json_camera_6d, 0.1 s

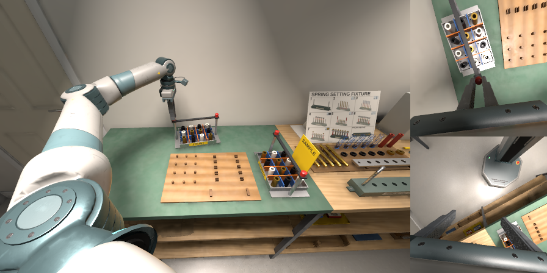R 454 175 219, 0 78 63, -80 -38 47, 128. L -176 -110 824, 0 78 63, 1 63 -78, 19. Base. Head 37 39. Camera 604, 0 -78 -63
{"right": {"position": [0.454, 0.175, 0.219], "rotation": [-0.600, 0.503, -0.622, -0.800, -0.378, 0.467], "gripper": 0.128}, "left": {"position": [-0.176, -0.110, 0.824], "rotation": [1.000, -0.008, 0.007, 0.010, 0.629, -0.777], "gripper": 0.019}, "base": [0.000, 0.000, 0.000], "head": [0.644, 0.679]}

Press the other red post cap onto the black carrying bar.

{"right": {"position": [0.454, 0.175, 0.219], "rotation": [-0.600, 0.504, -0.621, -0.800, -0.378, 0.466], "gripper": 0.128}, "left": {"position": [-0.175, -0.105, 0.828], "rotation": [1.000, -0.009, 0.007, 0.011, 0.630, -0.777], "gripper": 0.000}, "base": [0.000, 0.000, 0.000], "head": [0.644, 0.679]}
